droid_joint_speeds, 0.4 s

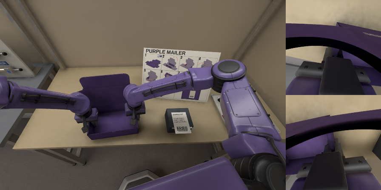R joints 95 31 68 108 -68 -83 108, 435 -71 37, 0 0 -100, -13 -99 0, 13. L joints 127 11 22 106 -40 -40 52, 470 161 22, 1 2 -100, -13 -99 -2, 14. Torso joints 735. Base. Head -16 52. Camera 122 -20 644, 59 -17 -79, -27 -96 0

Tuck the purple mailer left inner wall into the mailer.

[0.00, 0.00, 0.00, 0.00, 0.00, 0.00, 0.00, 0.96, 0.00, 0.00, 0.00, 0.00, 0.00, 0.00, 0.00, 0.92, 0.000, 0.000, 0.000, 0.000, 0.00, 0.00]
